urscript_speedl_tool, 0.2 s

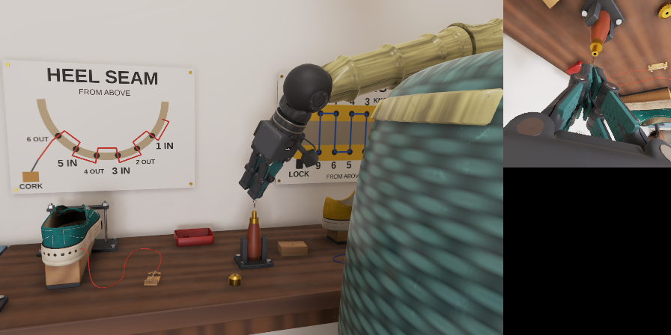R 5 149 798, -41 83 38, -67 1 -74, 2. Camera 315, 0 14 99, 100 -2 0

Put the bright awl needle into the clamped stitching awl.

speedl(in_tool([0.008, 0.006, 0.013, 0.00, 0.00, 0.00]), a=5)
rq_move(255)
